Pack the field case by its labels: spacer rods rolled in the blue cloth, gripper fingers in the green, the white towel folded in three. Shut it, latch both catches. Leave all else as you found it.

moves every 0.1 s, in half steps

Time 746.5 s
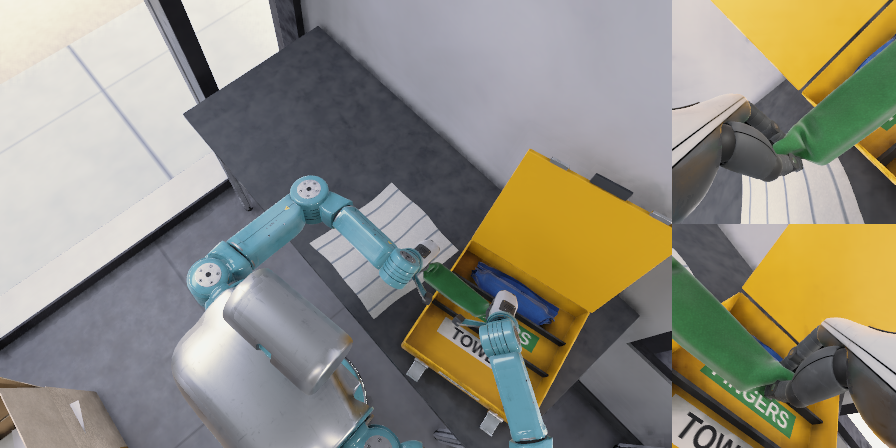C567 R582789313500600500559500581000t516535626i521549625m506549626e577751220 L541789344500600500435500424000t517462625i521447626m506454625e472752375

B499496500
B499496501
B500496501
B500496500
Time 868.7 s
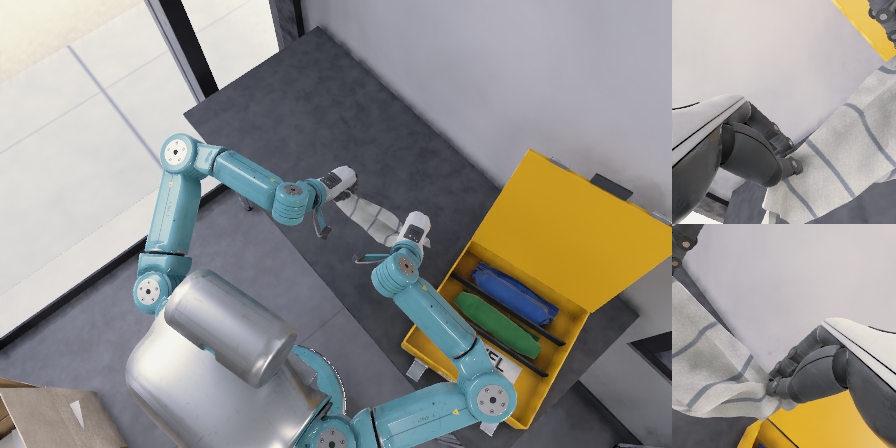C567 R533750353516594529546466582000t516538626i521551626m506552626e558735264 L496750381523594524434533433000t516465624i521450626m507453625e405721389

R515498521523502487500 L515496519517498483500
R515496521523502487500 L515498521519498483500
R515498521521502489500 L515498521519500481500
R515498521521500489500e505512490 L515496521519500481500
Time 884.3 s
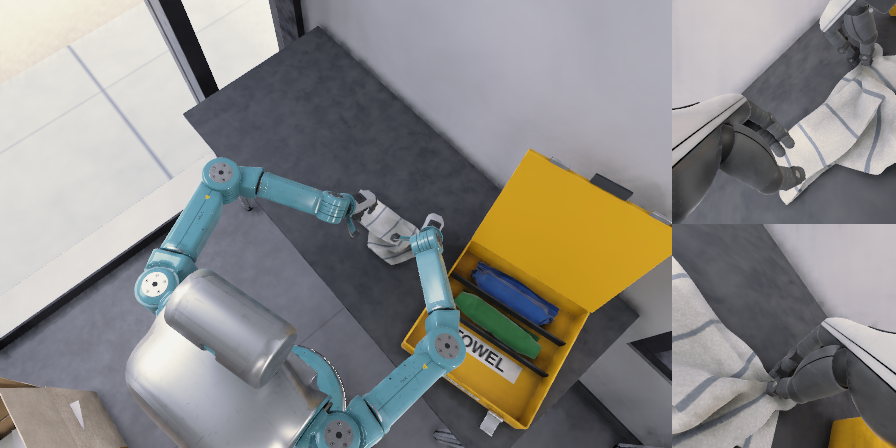C567 R553828380500600500548500588000t515539626i521551626m506552625e543766286 L504813391500600500429501429024t515473624i521434625m504434626e416750389

L489494481
L495498490
hold
hold
hold
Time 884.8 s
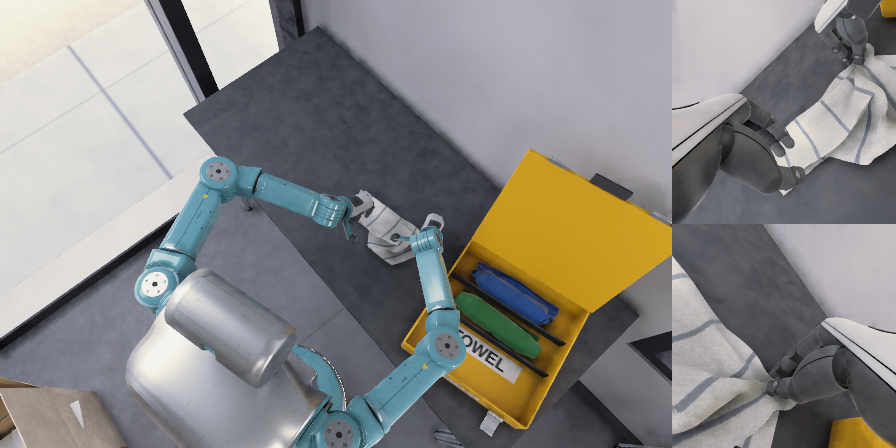C567 R553828380500600500548500588000t515539626i521551626m506552625e543766286 L502812389500600500429500429024t515473624i521434625m504434626e415750389

L505508490498500502500
L509516479496500504500
L514526467496502506500
L516534459494502506500
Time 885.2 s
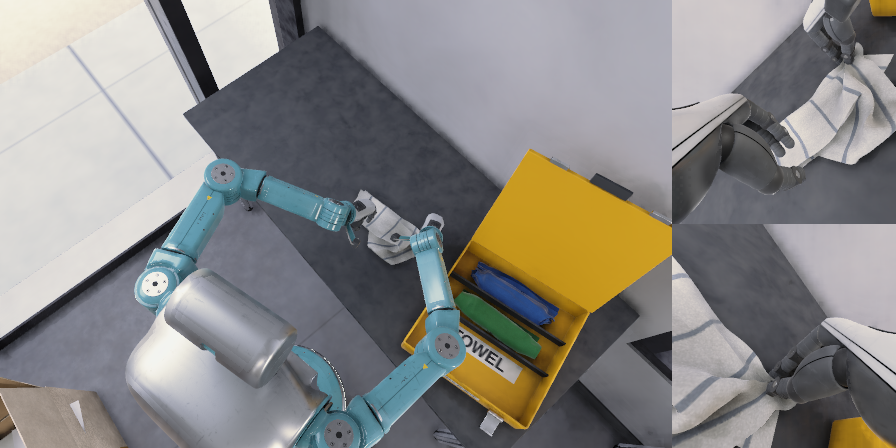C567 R553828380500600500548500588000t515539626i521551626m506552625e543766286 L504815385497600497429496430024t515473624i521434625m504434626e418751388

L515540457494502506500
L514540461496502506500
L512540471496502504500
L509538481e519516489
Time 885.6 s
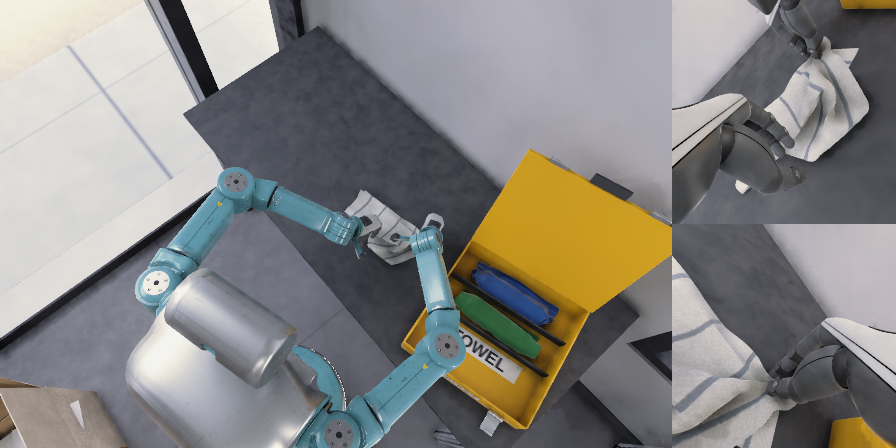C567 R553828380500600500548500588000t515539626i521551626m506552625e543766286 L507824376493600493428491431024t515473624i521434625m504434626e424757385

L507532488
L504522492500500500500
L502512496
hold
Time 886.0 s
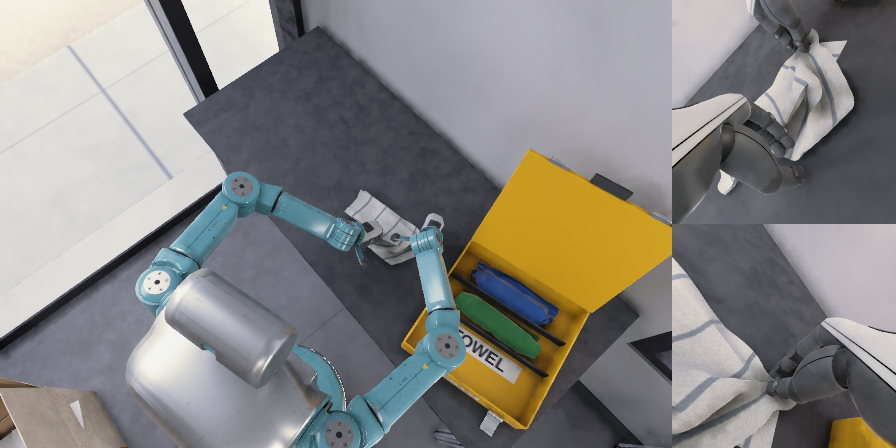C567 R553828380500600500548500588000t515539626i521551626m506552625e543766286 L508829374493600493428490431024t515473624i521434625m504434626e426759383

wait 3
L500502500
hold
L500502500
L500502500
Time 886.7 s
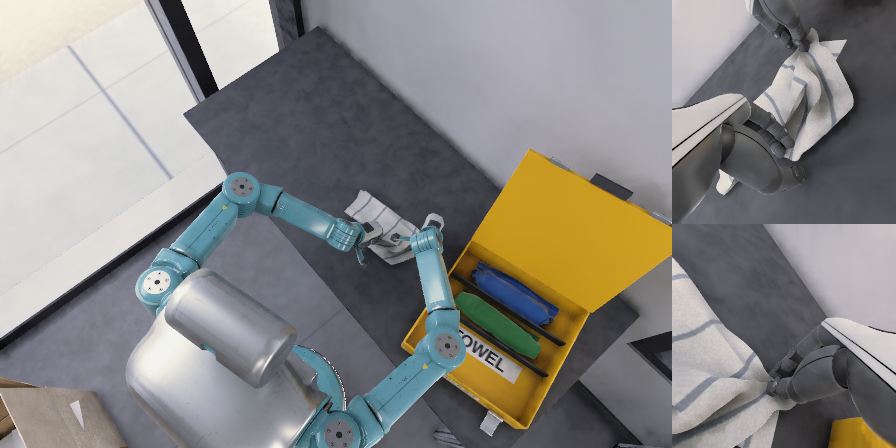C567 R553828380500600500548500588000t515539626i521551626m506552625e543766286 L508829374493600493428490431024t515473624i521434625m504434626e426759383

hold
hold
L498500498
L494502494m500499499
L491502489
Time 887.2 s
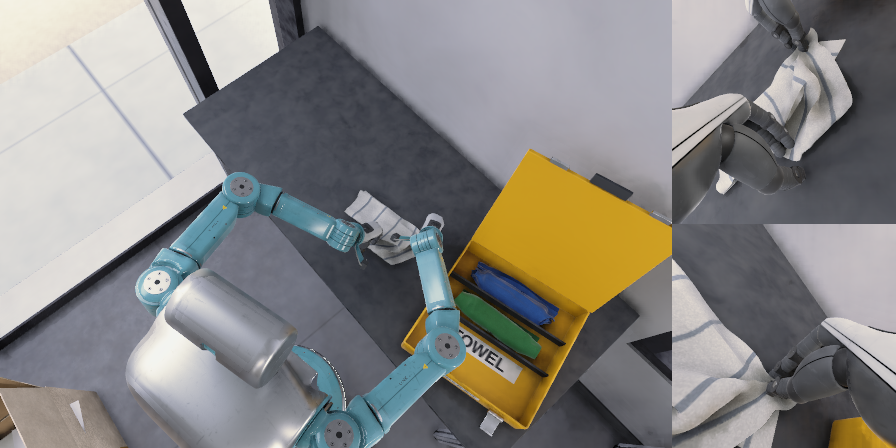C567 R553828380500600500548500588000t515539626i521551626m506552625e543766286 L507829374493600493428490431024t515473624i521434625m504434625e426759383

L485502483
L479502477
L477502475
L477500475
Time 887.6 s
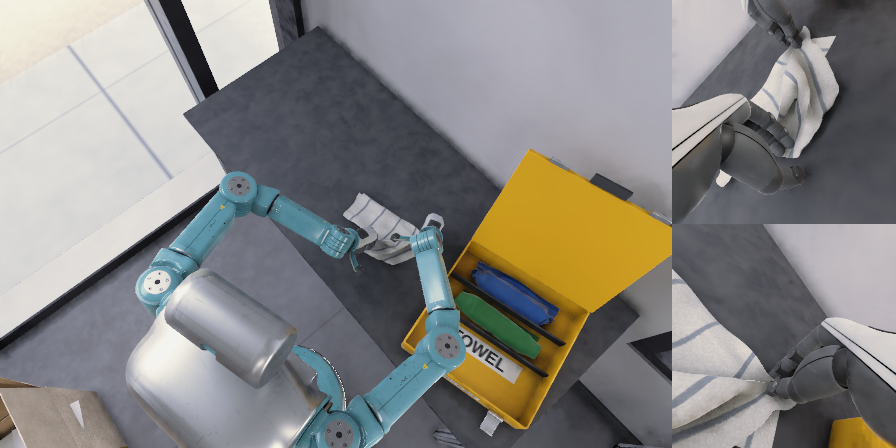C567 R553828380500600500548500588000t515539626i521551626m506552625e543766286 L504829370493600493428491431025t515473624i521434625m504433625e424760384

L479500475
L479500475
L477502475
L477502475
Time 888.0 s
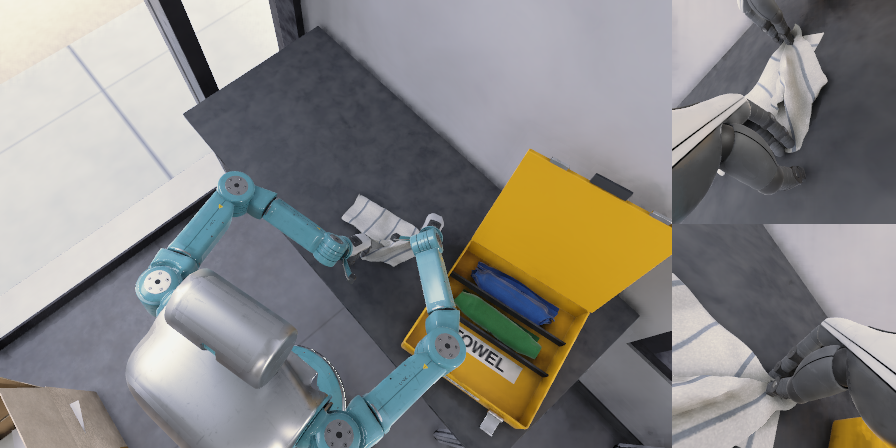C567 R553828380500600500548500588000t515539626i521551626m506552625e543766286 L499829364493600493428491431025t515473624i521433625m504433625e422761385

L479502475
L479502475i500502500
L479500477500500502500
L483500479
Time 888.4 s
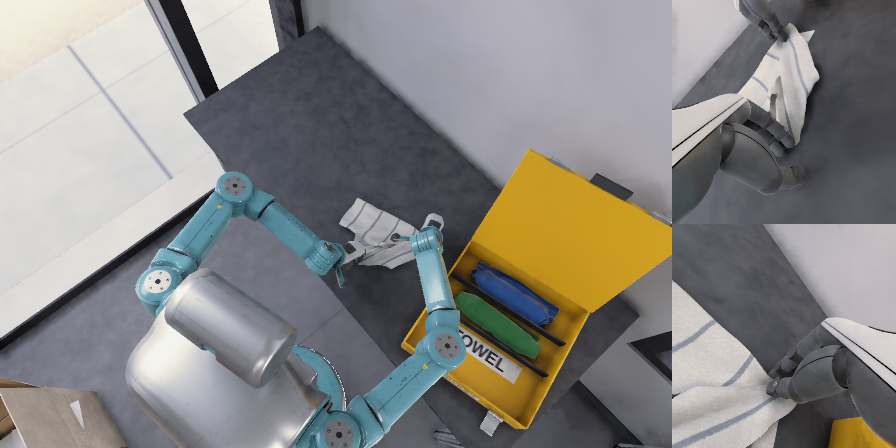C567 R553828380500600500548500588000t515539625i521551626m506552626e543766286 L494829359493600493428490431025t515473624i521433625m504433625e420762385

L489500485i500501500
L493500490
Li500499500
L498500500
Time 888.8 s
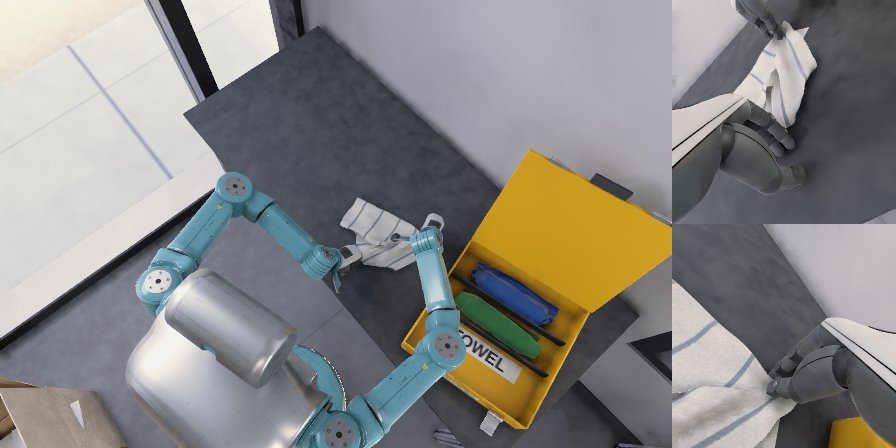C567 R553828380500600500548500588000t515539625i521551626m506552626e543766286 L492829356493599493428490431024t515473624i521434625m504433625e420762385

hold
L500500500
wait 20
Rt504534484
hold
hold
hold
hold
hold
hold
hold
hold
hold
hold
hold
hold
hold
hold
L498488504
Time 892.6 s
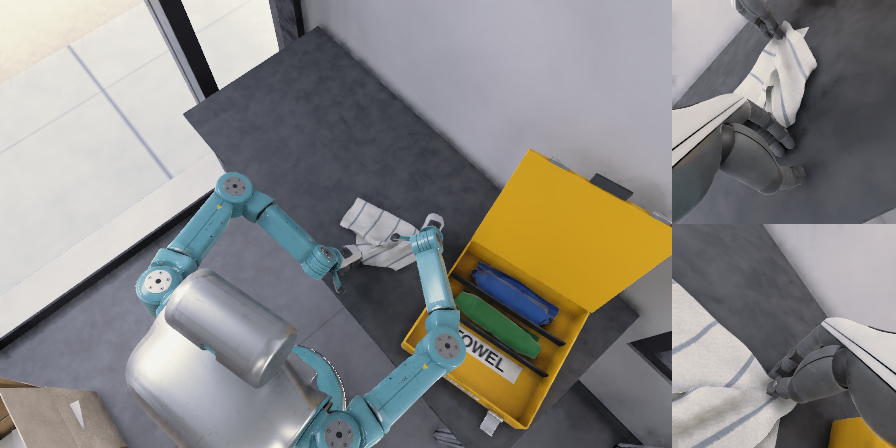C567 R553828380500600500548500588000t515539625i521551626m506552626e543766286 L492829356493599493428490431025t515473624i521434625m504433625e420762385

L497474510
L495464518
L494458528
L496460540
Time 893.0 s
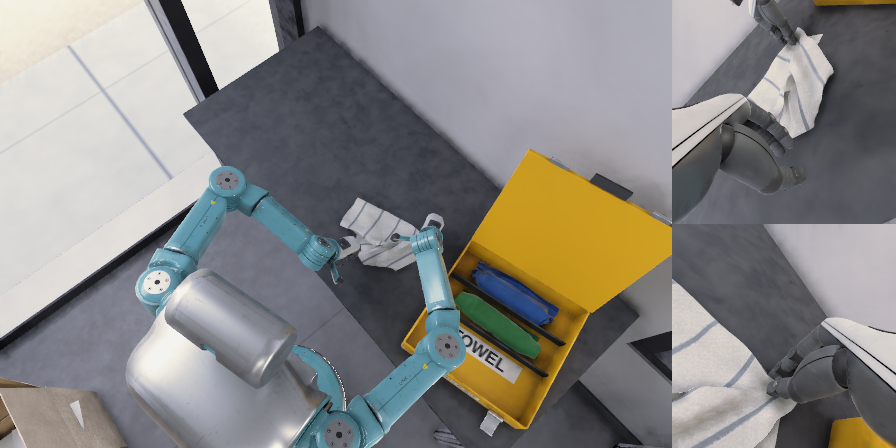C567 R553828380500600500548500588000t515539625i521551626m506552626e543766286 L491821361493600493428490431025t515473624i521434625m504433625e417758387

L497466548e475468515
L495472548
L496478542
L498484532
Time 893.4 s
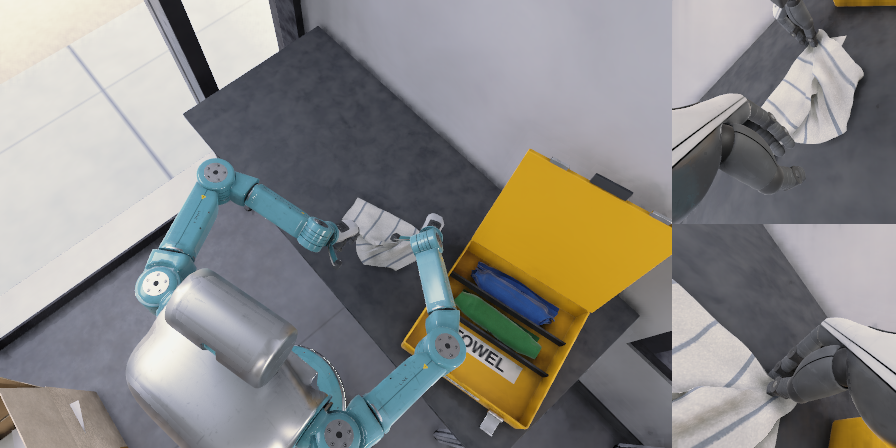C567 R553828380500600500548500588000t515539625i521551626m506552626e543766286 L490816371493599493428490431025t515473624i521434625m504433625e412753390

L499490522
L499494510
hold
hold
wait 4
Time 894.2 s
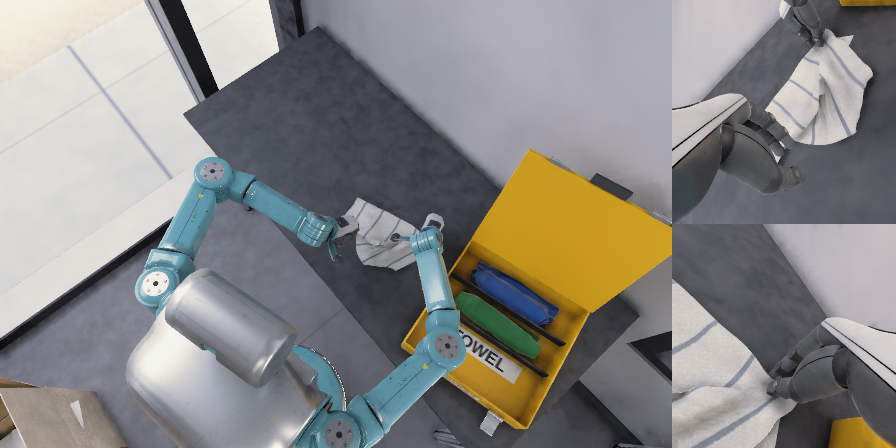C567 R553828380500600500548500588000t515539625i521551626m506552626e543766286 L490814373493599493428490431025t515473624i521434625m504433625e410752390

hold
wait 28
L508510502
L518522505
L526536506
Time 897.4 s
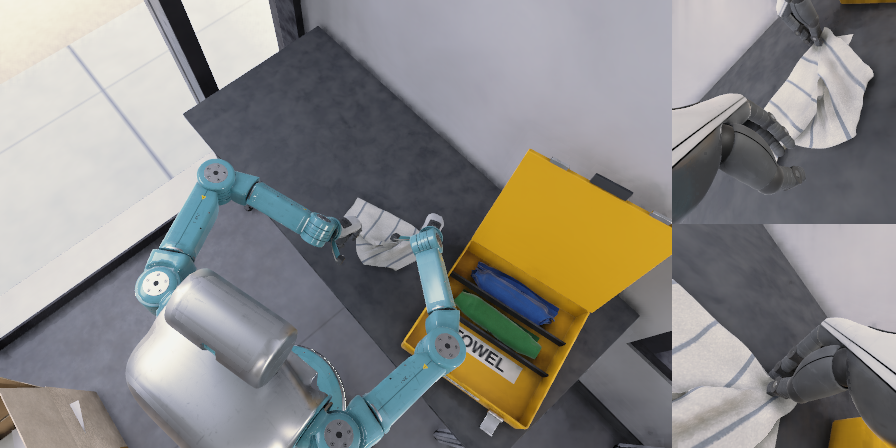C567 R553828380500600500548500588000t515539625i521551626m506552626e543766286 L493818373492599493428490431025t515473624i521434625m504433625e412753390

L530546506
L524546505
L516542503
L510534501e510514493
